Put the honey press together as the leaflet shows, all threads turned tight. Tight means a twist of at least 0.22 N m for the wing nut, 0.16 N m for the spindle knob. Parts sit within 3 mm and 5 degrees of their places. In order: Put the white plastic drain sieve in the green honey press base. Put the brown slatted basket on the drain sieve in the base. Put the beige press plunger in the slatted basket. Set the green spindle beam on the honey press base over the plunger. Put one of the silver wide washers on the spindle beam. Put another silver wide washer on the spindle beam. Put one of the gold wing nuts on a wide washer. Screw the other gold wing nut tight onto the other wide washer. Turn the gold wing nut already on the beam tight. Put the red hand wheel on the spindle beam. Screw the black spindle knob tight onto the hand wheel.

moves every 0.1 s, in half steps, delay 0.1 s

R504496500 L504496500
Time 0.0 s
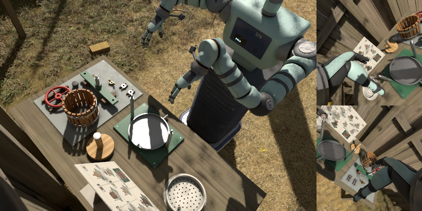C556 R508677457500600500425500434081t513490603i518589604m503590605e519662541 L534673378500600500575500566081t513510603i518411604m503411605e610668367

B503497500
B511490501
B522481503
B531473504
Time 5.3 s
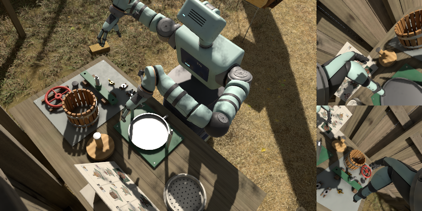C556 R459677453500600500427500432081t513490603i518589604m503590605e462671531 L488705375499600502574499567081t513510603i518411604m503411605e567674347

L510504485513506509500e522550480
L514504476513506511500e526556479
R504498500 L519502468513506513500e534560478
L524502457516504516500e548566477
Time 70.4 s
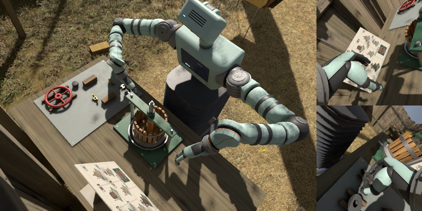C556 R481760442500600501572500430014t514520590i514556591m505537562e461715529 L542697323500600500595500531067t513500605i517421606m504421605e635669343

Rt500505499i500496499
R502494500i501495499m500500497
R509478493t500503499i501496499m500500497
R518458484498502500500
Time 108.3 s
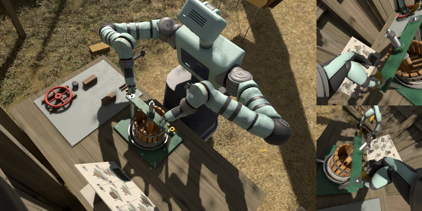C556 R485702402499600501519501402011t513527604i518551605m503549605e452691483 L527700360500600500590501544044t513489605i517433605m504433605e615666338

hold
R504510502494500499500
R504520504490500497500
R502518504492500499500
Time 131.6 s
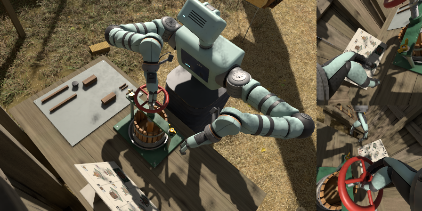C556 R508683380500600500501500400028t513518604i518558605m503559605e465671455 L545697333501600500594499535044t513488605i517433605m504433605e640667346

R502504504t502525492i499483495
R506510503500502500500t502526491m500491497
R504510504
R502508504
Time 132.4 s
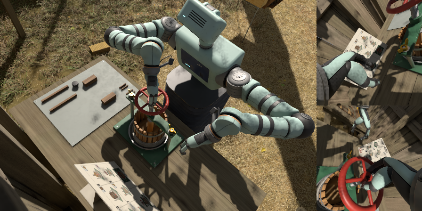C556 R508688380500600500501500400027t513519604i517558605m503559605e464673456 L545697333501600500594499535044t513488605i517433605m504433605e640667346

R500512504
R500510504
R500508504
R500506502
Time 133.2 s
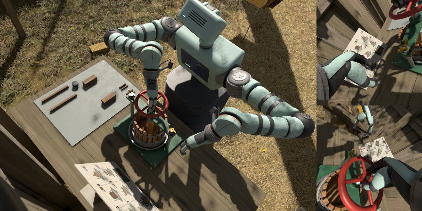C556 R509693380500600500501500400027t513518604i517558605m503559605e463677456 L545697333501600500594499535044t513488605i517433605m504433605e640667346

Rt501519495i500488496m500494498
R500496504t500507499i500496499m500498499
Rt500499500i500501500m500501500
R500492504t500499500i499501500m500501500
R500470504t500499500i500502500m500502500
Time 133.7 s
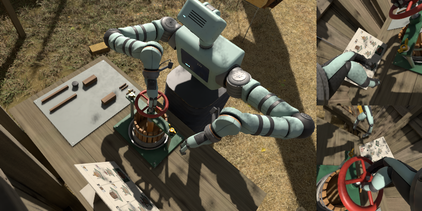C556 R509693380500600500501500400031t512516605i518559605m503560605e463677456 L545697333501600500594499535044t513488605i517433605m504433605e640667346

R495450507t500498500i500502500m500502500
R467458528500502500500t500495500i500506500m500506500
R433476549t500491500i500510500m500510500e469508553
R414496559t500493500m500508500e461530568
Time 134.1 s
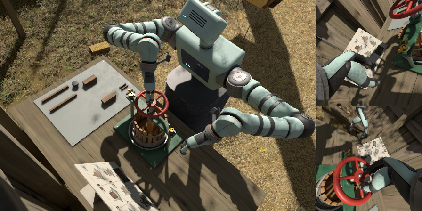C556 R503685384500600500500500400038t513513605i518563605m503564605e462672459 L546697333500600500594499535044t513488605i517433605m504433605e640667346

R410508562500502500500
R410514562
R412514563
R412514563
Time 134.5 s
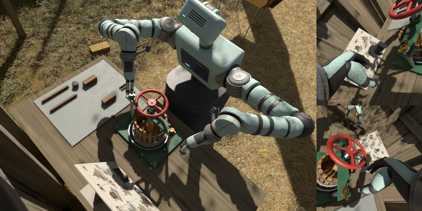C556 R483687397500600499499499400050t512508605i518570605m503570605e454678476 L545697333501600500594499535044t513488605i517433605m504433605e640667346

R412514561502502502500e487532572
R412514561e493530565
R412514561500502500500e497526565
R412516561e500524562
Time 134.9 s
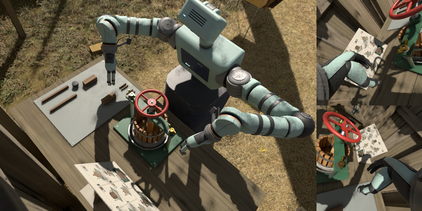C556 R463691410500600500498500400050t512508605i518570605m503570605e451684493 L545697333501600500594499535044t513488605i517433605m504433605e640667346

R412518561e504520556
R414524559502502502500e505520550
R417532557e507524544
R421542554e506530536
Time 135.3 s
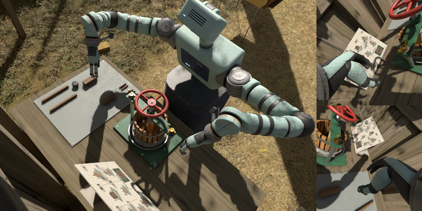C556 R443696424500600500497500400050t512508605i518570605m503570605e452689508 L545697333501600500594499535044t513488605i517433605m504433605e640667346

R425552552500502500500
R431564547500504500500
R436570545
R444578540
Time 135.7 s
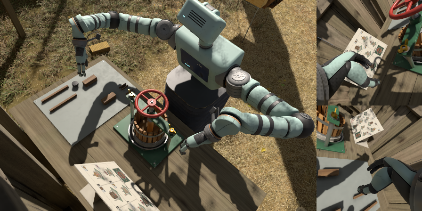C556 R426710435501600499496499400050t513508605i518570605m503570605e454696516 L545697333501600500594499535044t513488605i517433605m504433605e640667346

R448582538
R448584538500502502500
R448582538
R449580535
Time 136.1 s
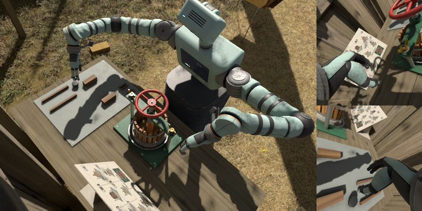C556 R414729443500600499495499400050t513508605i518570605m503570605e456705521 L545697333501600500594499535044t513488605i517433605m504433605e640667346

R451578533502502502500
R463562528
R476540519
R489516509
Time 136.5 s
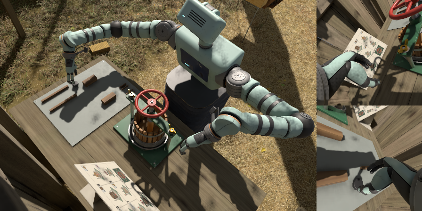C556 R404745450500600500494500400050t513508605i518570605m503570605e457713520 L545697333501600500594499535044t513488605i517433605m504433605e640667346

R498502502
hold
hold
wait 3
R504494500
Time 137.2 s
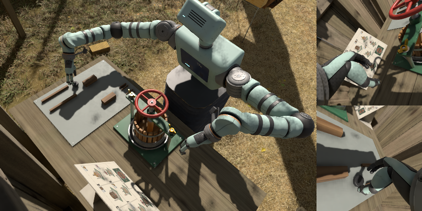C556 R403747450500600500494500400050t513508605i518570605m503570605e458714519 L545697333501600500594499535044t513488605i517433605m504433605e640667346

R504494498
hold
hold
hold
R500510500500502498500
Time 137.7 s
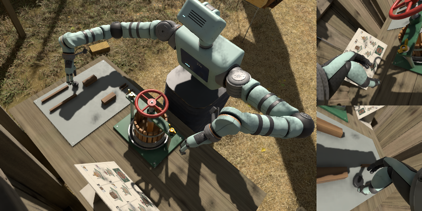C556 R403746450500600500494500400050t513508605i518570605m503570605e457714519 L545697333501600500594499535044t513488605i517433605m504433605e640667346

R500522500
R500528500
R500530500
R502526500
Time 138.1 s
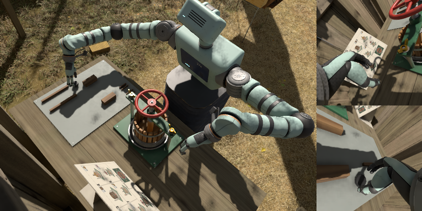C556 R402752450501600500493500400050t513508605i518570605m503570605e458717517 L545697333501600500594499535044t513488605i517433605m504433605e640667346

R502518500
R502508502
hold
hold
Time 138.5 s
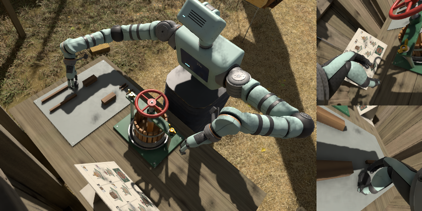C556 R402756450501600500493500400050t513508605i518570605m503570605e459719517 L545697333501600500594499535044t513488605i517433605m504433605e640667346

hold
R502498500t500506500i500494500m500495500
R502500500t500512500i500488500m500489500
Rt500513500i500488500m500488500
Rt500508500i500493500m500492500
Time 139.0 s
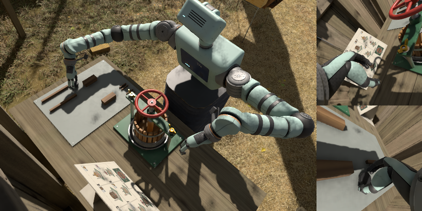C556 R402756449500600500493500400041t513512605i518565605m503566605e459719517 L545697333501600500594499535044t513488605i517433605m504433605e640667346

Rt501507498i500496499m500499499
Rt502518495i500489497m500497499
Rt503528490i499482494m500494497
Rm500493497
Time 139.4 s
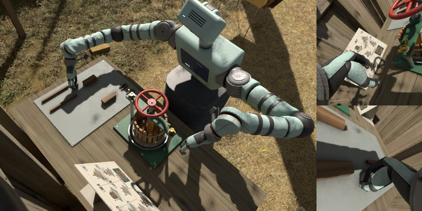C556 R402756449500600500493500400030t513518604i518560605m503560605e459719517 L545697333501600500594499535044t513488605i517433605m504433605e640667346

Rt503527491i499479494m501490497
hold
hold
R502494502t503528490
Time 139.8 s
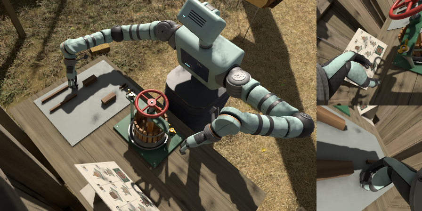C556 R402756449500600500493500400028t513519604i518560605m504559604e459719517 L545697333501600500594499535044t513488605i517433605m504433605e640667346

R510476495
R523456488
R544442475
R561434464
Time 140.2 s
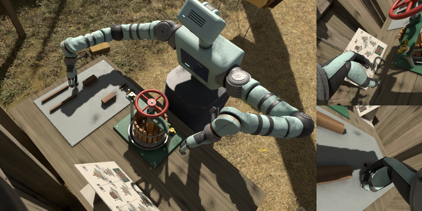C556 R404752448500600500493500400028t512519604i518559605m504559605e458717518 L545697333501600500594499535044t513488605i517433605m504433605e640667346

R568430457498500500500
R570430455t503527491i499481494m500492498e493480495
R570430455
R570428455
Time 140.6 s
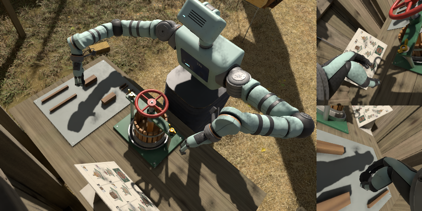C556 R418737439499600500493500400028t512519604i519559605m504559605e457712521 L545697333501600500594499535044t513488605i517433605m504433605e640667346

R570428457
R570428457t504526491i498482494
R570428457t504525492
R568428457
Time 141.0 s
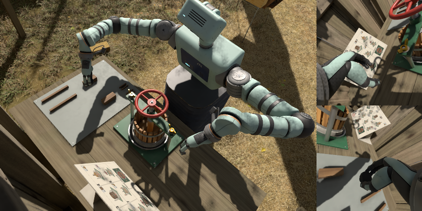C556 R434722429500600500493500400028t512519604i519559605m504559605e455704517 L545697333501600500594499535044t513488605i517433605m504433605e640667346

R568430457
R570430457
R570428457
R570428455e491464437
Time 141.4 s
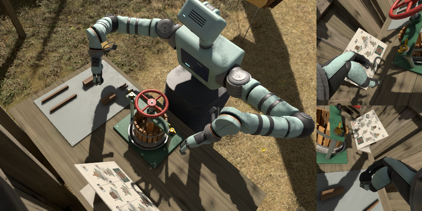C556 R451705417500600500493500400028t513519604i518559605m504559605e451692505 L545697333501600500594499535044t513488605i517433605m504433605e640667346

R570430455e497460428
R570432457e501458430
R574438456
R577446452
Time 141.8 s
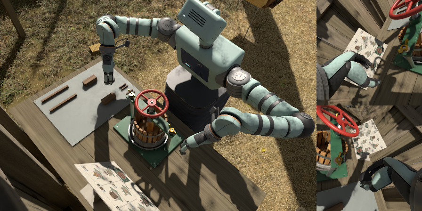C556 R464692408500600500493500400028t513519604i518559605m504559605e451685493 L545697333501600500594499535044t513488605i517433605m504433605e640667346

R581454447
R583464447
R587474447
R587482447498502500500e532476420
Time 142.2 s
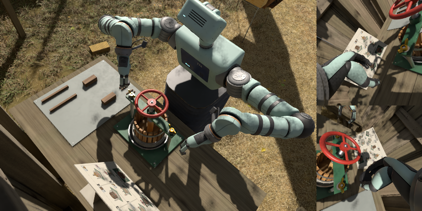C556 R483682396500600500493500400028t513519604i518559605m504559605e455674477 L545697333501600500593499535044t513488605i517433605m504433605e640667346

R587490447e536484420
R583496447
R564498459
R544496475
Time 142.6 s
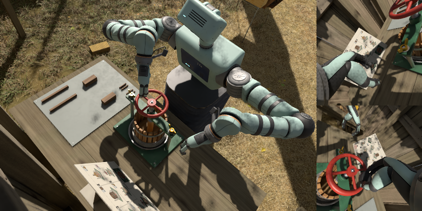C556 R502680384499600500492500400028t513519604i518559605m504559605e463668460 L546697333501600500594499535044t513488605i517433605m504433605e640667346

R521496492
hold
hold
hold
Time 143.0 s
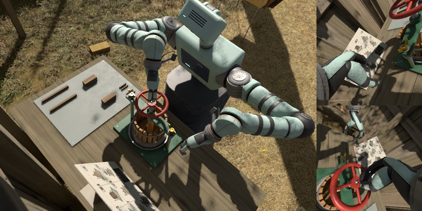C556 R508680380500600500492500400028t513519604i518559605m504559605e466666455 L546697333501600500594499535044t513488605i517433605m504433605e640667346

R500498502
hold
hold
hold
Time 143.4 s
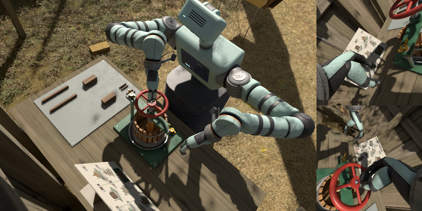C556 R508680380500600499492499400028t513519604i518559605m504559605e466667455 L545697333501600500594499535044t513488605i517433605m504433605e640667346

hold
hold
R499498506
hold
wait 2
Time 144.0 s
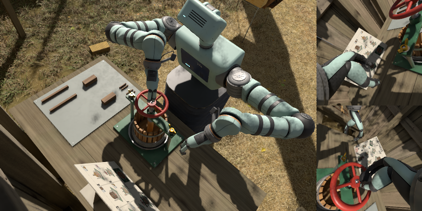C556 R508680380500600499492499400028t513519604i518559605m504559605e466667456 L545697333501600500594499535044t513488605i517433605m504433605e640667346

R502504504
R505510506
R503512506
R500512504
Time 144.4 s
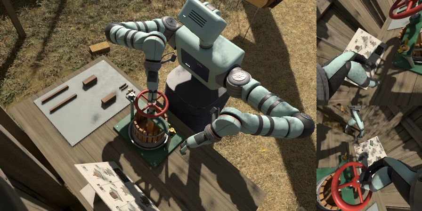C556 R508682380500600499492499400028t513519604i518559605m504559605e465668456 L545697333501600500594499535044t513488605i517433605m504433605e640667346

R500510504t502525492
R500508504
R498506502
R500504502500504500500
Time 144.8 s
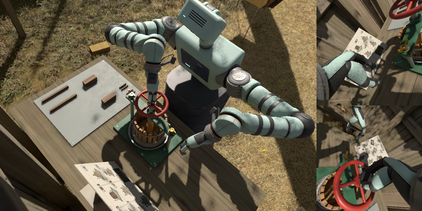C556 R508685380500600499492499400028t513519604i518559605m504559605e465669456 L545697333501600500594499535044t513488605i517433605m504433605e640667346

R500500504500532502500
R500498504500562500500
R500498502500574500500e531436489
R500498504500574500500
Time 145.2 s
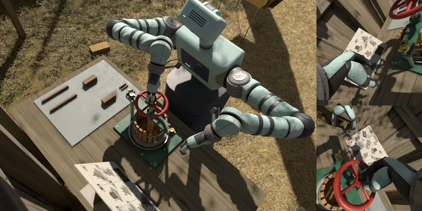C556 R508686380500600500461500408028t512519604i518559605m504559605e467663456 L546697333501600500593499535044t513488605i517433605m504433605e640667346

R500498504500574500500
R500498502500570500500
R500498504498544502500
hold
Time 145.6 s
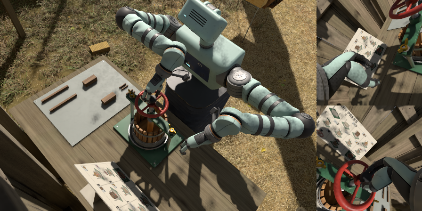C556 R508686380499600500419499441028t512519604i518559605m504559605e480645453 L546697333501600500594499535044t513488605i517433605m504433605e640667346

R498498504500502500500
hold
hold
R498498502500498498500t503520495i499486496m500494498
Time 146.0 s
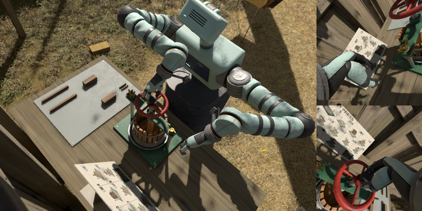C556 R508685380499600500418499442028t512519604i518559605m504559605e481645453 L546697333501600500594499535044t513488605i517433605m504433605e640667346

Rt501507499i499495499m500498499
R498498502500500498500t500499500i500501500m500501500
R500498498t500499500i500502500m500502500
R494496485t500499499i500502500m500503500
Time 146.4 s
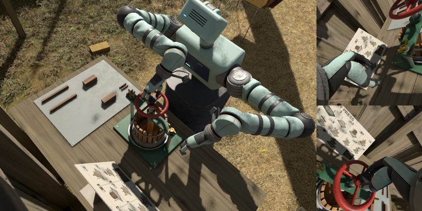C556 R508685380500600500419500442031t512516605i518560605m503559605e480645453 L545697333501600500594499535044t513488605i517433605m504433605e640667346

R489496471t500499499i500503500m500503500
R480498466t502499499i500506500m500506500
R473498471500498500500t502501500i500508500m500507500
R468498481500488500500t500506500i500506500
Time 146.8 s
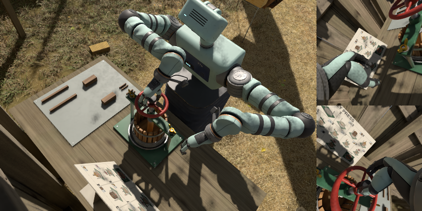C556 R506685374500600501419501442048t515504604i518564605m503564605e481647450 L546697333500600500593500535044t513488605i517433605m504433605e640667346

R465498496498476500500t497507500e464542506
R471496513498472502500t494509500
R478498524498470502500t490508500
R493498533498468500500t486502500i499500500
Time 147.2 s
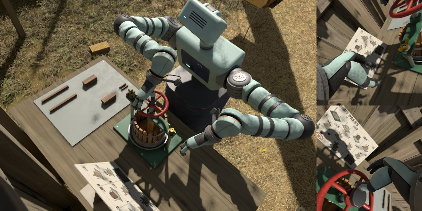C556 R500685372500600501429501429041t524515604i518569605m503568605e476654450 L546698332501600501593499535044t513488605i517433605m504433605e639667346

R510498535500468500500t488495501
R527500527500468500500t489489501
R538498516500470500500t494487501
R540498500500472500500t498489500
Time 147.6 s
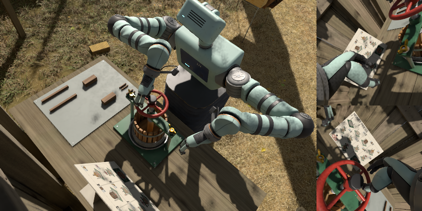C556 R503685378500600500450500414042t505514604i517569605m503568605e469659455 L545697333501600500594499535044t513488605i517433605m504433605e640667346

R537498488500470500500t502492500
R528498477500470500500t505496501
R517498470500472500500t508501501
R505498469498472500500t511506502
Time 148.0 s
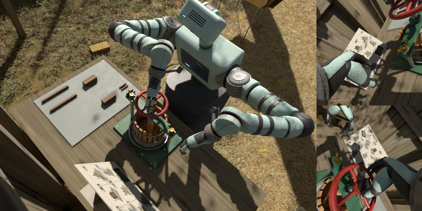C556 R509685374500600501471501404059t505497603i517569605m503568605e471663451 L545697333501600500594499535044t513488605i517433605m504433605e640667346

R491500469498472500500t510512501
R478502478500472500500t503516500e493542491
R471502493498472500500t497518500e488544497
R469500511498470500500t494516500
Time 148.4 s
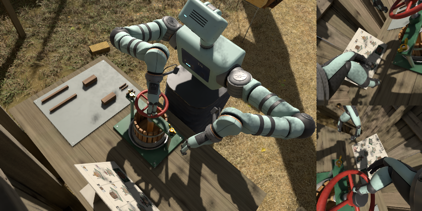C556 R509685369500600501489501401052t526504604i517569605m503568605e471669448 L546697333500600501593500536044t513488605i517433605m504433605e640667346

R472502525498470500500t489510500
R485500534498470500500t487499501
R504500540500468500500t488489502
R522500536500470500500t487482503
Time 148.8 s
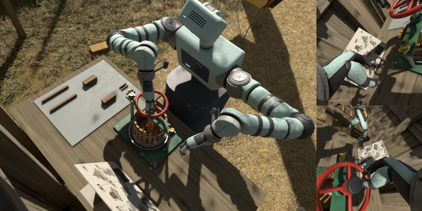C556 R505685373500600500511500401025t516531600i517569605m503568605e466675451 L545698332501600501594499535044t513488605i517433605m504433605e639667346

R537500528498470500500t493475504
R544500518500470500500t497473503
R545498503500470500500t504480501
R537500486500472500500t510491501
